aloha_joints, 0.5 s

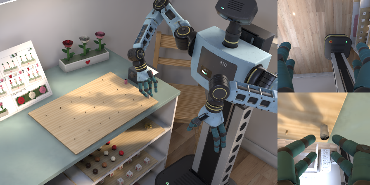R joints 67 118 -105 137 -75 59 -11, 186 -309 852, -14 48 -86, -96 -27 0, 28, tips 19 -22 131, 19 22 131, -19 22 131, -19 -22 131. L joints 125 53 -106 103 -67 98 -42, 447 233 1110, 0 0 -100, 0 -100 0, 112, tips 19 66 131, 19 -66 131, -19 -66 131, -19 66 131. Torso joints 690. Base. Camera 1309 738 2012, -56 -57 -61, -75 66 8
[2.182, 0.930, -1.847, 1.792, -1.173, 1.710, -0.731, 1.00, 0.019, 0.066, 0.131, 0.019, -0.066, 0.131, -0.019, -0.066, 0.131, -0.019, 0.066, 0.131, 1.172, 2.057, -1.840, 2.389, -1.308, 1.032, -0.199, 0.25, 0.019, -0.022, 0.131, 0.019, 0.022, 0.131, -0.019, 0.022, 0.131, -0.019, -0.022, 0.131, 0.690, 0.000, 0.000, 0.000]

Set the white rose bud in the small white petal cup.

[2.182, 0.930, -1.847, 1.793, -1.173, 1.710, -0.731, 1.00, 0.019, 0.066, 0.131, 0.019, -0.066, 0.131, -0.019, -0.066, 0.131, -0.019, 0.066, 0.131, 1.169, 2.049, -1.850, 2.386, -1.318, 1.020, -0.197, 0.16, 0.019, -0.017, 0.131, 0.019, 0.017, 0.131, -0.019, 0.017, 0.131, -0.019, -0.017, 0.131, 0.690, 0.000, 0.000, 0.000]
